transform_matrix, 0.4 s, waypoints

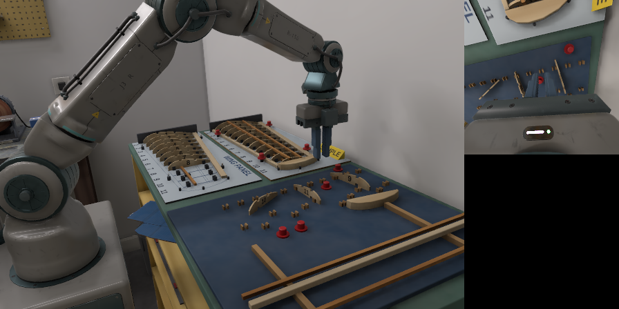R 661 20 85, 0 0 -100, 99 -11 0, 13. Base. Camera 161 -663 387, 34 88 -34, 92 -39 -7
matrix: 0.115 0.993 0.003 0.661 0.993 -0.115 0.002 0.020 0.002 0.003 -1.000 0.085; gripper: 0.013
base: 0.000 0.000 0.000

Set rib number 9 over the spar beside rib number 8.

matrix: -0.155 0.988 -0.002 0.710 0.988 0.155 0.003 -0.033 0.003 -0.001 -1.000 0.067
